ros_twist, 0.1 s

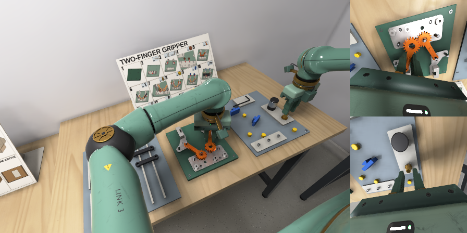R 441 -371 59, 1 0 -100, -1 -100 0, 23. L 463 -31 58, 1 1 -100, 45 89 1, 13. Base. Camera 161 178 556, 67 -20 -72, -39 -92 -10

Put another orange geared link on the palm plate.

right_twist: {linear: {x: 0.000, y: 0.000, z: 0.000}, angular: {x: 0.00, y: 0.00, z: 0.00}}
right_gripper: {position: 0.023}
left_twist: {linear: {x: -0.004, y: -0.010, z: -0.011}, angular: {x: 0.00, y: 0.00, z: 0.00}}
left_gripper: {position: 0.000}
cmd_vel: {linear: {x: 0.000, y: 0.000}, angular: {z: 0.00}}
